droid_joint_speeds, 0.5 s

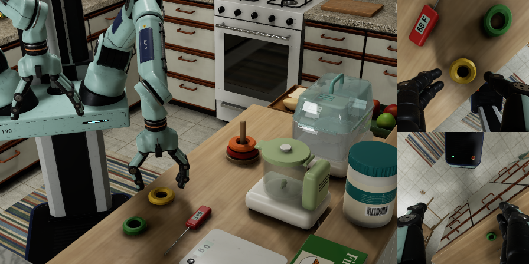R joints -37 30 -3 88 -42 88 -75, 532 18 240, 0 0 -100, 0 100 0, 152, tips 0 -92 177, 15 90 178, -15 90 178. L joints 1 42 -4 76 -40 72 75, 696 310 61, 0 0 -100, 0 -100 0, 91, tips 0 58 177, 15 -56 178, -15 -55 178. Torso joints 518. Camera 1975 208 939, -86 14 -49, 18 98 -3

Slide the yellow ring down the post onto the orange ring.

[0.00, 0.00, 0.00, 0.00, 0.00, 0.00, 0.00, 0.00, 0.000, 0.000, 0.000, 0.000, 0.000, 0.000, 0.000, 0.000, 0.000, 0.06, 0.07, 0.04, 0.05, -0.01, -0.15, 0.09, 0.56, 0.000, -0.013, -0.001, 0.000, 0.015, 0.000, 0.000, 0.015, 0.000, 0.001]
